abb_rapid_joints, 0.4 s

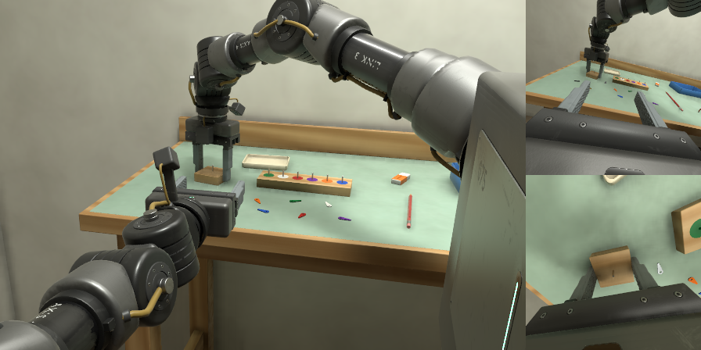R joints -64 142 -1 48 -29 60 38, 577 -663 836, 0 0 -100, -99 16 0, 59. L joints 75 -8 -97 85 8 -9 -104, 458 -340 931, 10 -99 0, -99 -10 0, 80. Torso joints 571. Camera 204 319 1193, 24 -92 -32, -96 -26 3
T_ROB_R: MoveAbsJ [-64.2,142.3,-1.5,47.8,-28.9,59.9,38.4], vmax, fine, tool0;
T_ROB_R: g_MoveTo 59.1;
T_ROB_L: MoveAbsJ [75.3,-8.1,-96.8,84.7,8.2,-8.5,-104.2], vmax, fine, tool0;
T_ROB_L: g_MoveTo 80.0;
Set_torso [571.4];

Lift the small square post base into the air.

T_ROB_R: MoveAbsJ [-61.0,143.2,-3.4,48.8,-29.8,61.4,37.2], vmax, fine, tool0;
T_ROB_R: g_MoveTo 47.0;
T_ROB_L: MoveAbsJ [75.3,-8.0,-96.8,84.8,8.3,-8.6,-104.3], vmax, fine, tool0;
